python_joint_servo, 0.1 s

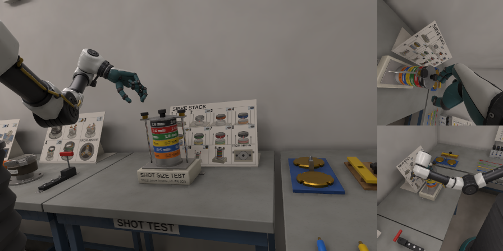R joints 53 0 65 -54 -106 16, 537 -374 334, -47 -39 -79, 63 -78 1, 44, tips 15 18 124, 24 76 125, 6 76 125, -10 41 66, -22 39 60. Torso joints 446. Base. Camera -421 -513 367, 98 -5 -17, -7 -99 -11
arm.servo_j([0.918, 0.008, 1.131, -0.947, -1.855, 0.284])
arm.gripper.move(0.044)
arm.move_thumb(0.015, 0.018, 0.124)
arm.move_index(0.024, 0.076, 0.125)
arm.move_middle(0.006, 0.076, 0.125)
arm.move_ring(-0.010, 0.041, 0.066)
arm.move_little(-0.022, 0.039, 0.060)
torso.move(0.446)
base.move(0.000, 0.000, 0.000)

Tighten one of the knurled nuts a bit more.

arm.servo_j([0.834, -0.029, 1.327, -0.984, -1.835, 0.085])
arm.move_index(0.025, 0.077, 0.125)
arm.move_little(-0.021, 0.039, 0.060)
